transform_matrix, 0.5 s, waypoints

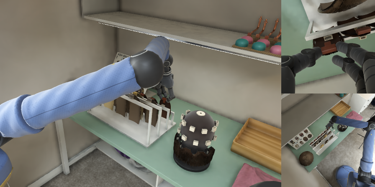R 675 -837 216, 23 -10 -97, 76 64 12, 22, tips 0 -23 176, 15 24 178, -15 19 177. Base. Camera -482 -799 850, 88 9 -47, 12 -99 5
matrix: -0.610 0.757 0.234 0.675 0.760 0.642 -0.096 -0.837 -0.223 0.120 -0.967 0.216; gripper: 0.022; thumb: 0.000 -0.023 0.176; index: 0.015 0.024 0.178; middle: -0.015 0.019 0.177
base: 0.000 0.000 0.000

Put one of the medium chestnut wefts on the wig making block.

matrix: -0.465 0.859 0.215 0.623 0.845 0.503 -0.182 -0.904 -0.264 0.097 -0.960 0.255; gripper: 0.007; thumb: 0.000 -0.020 0.175; index: 0.015 0.018 0.177; middle: -0.015 0.020 0.178
